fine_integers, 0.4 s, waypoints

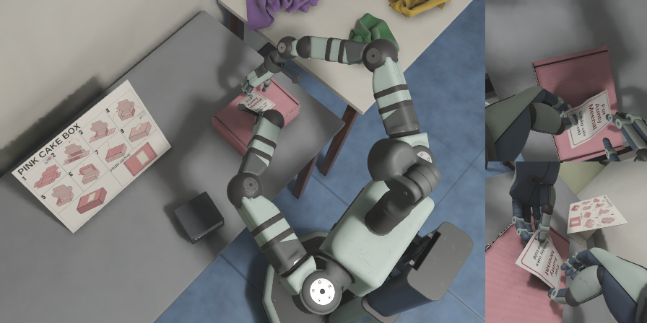R 592 -240 125, 0 2 -100, 49 87 2, 36, tips 13 15 105, 17 64 105, 4 63 105, -10 64 102. L 533 -182 128, 50 -73 -46, 16 -45 88, 0, tips 13 -34 104, 18 -44 106, 4 -43 105, -10 -38 102. Base. Camera 125 465 1585, 22 -31 -93, -78 -62 2
59150,-23965,12500,-7890,-30340,-375,3571,1262,1500,10455,1749,6358,10507,372,6302,10522,-1012,6409,10182,53337,-18152,12793,20201,4891,4451,0,1303,-3361,10411,1802,-4372,10572,376,-4297,10532,-1016,-3751,10187,0,0,0

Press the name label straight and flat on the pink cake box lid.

59665,-21444,10517,-7634,-30450,-484,3582,1278,1535,10427,1744,6330,10488,372,6321,10527,-1017,6428,10178,52764,-17988,10977,20209,4899,4453,0,1365,-3737,10305,1768,-4098,10476,383,-4109,10447,-1010,-3733,10177,-2,-2,2
